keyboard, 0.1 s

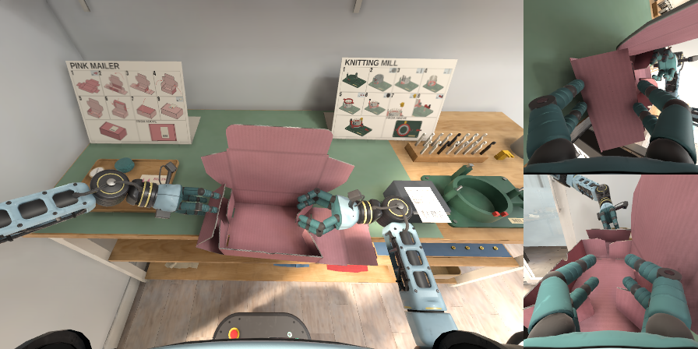R 109 474 258, -99 9 6, 6 -1 100, 37, tips 18 -27 131, 19 26 131, -19 26 131, -19 -26 131. L -148 481 283, 80 58 16, 60 -74 -30, 71, tips 18 44 131, 19 -43 131, -19 -44 131, -19 42 131. Base. Head 0 51. Camera 1372, 0 78 63, 100 0 0

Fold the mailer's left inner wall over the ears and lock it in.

R> d4 s1 x14 thumb 0 -1 1 index 0 3 1 middle 0 4 1 ring 0 -3 1 L> ring 0 1 1
